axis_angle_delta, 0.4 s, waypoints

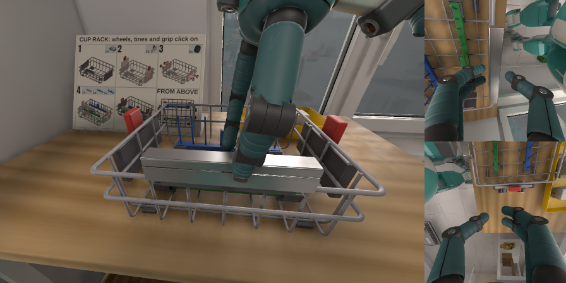R 299 -288 257, -5 3 -100, 92 -38 -6, 21, tips 0 -20 145, 12 19 146, -12 19 147. L 303 -86 149, -9 20 -98, -91 39 17, 34, tips 0 26 145, 12 -25 146, -12 -25 146. Base. Head -16 31. Camera 194 -25 230, 82 -24 -51, -28 -96 0

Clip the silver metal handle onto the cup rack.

right position: 0.0 0.0 0.0; gripper: 2.1; thumb: 0.0 0.1 0.0; index: 0.0 0.0 0.0; middle: 0.0 -0.1 0.0
left position: 0.0 0.0 9.3; rotation: 0.49 0.84 -0.23 0.2; gripper: 3.7; thumb: 0.0 0.1 0.0; index: 0.0 -0.1 0.0; middle: 0.0 -0.2 0.0
base: 0.0 0.0 0.0
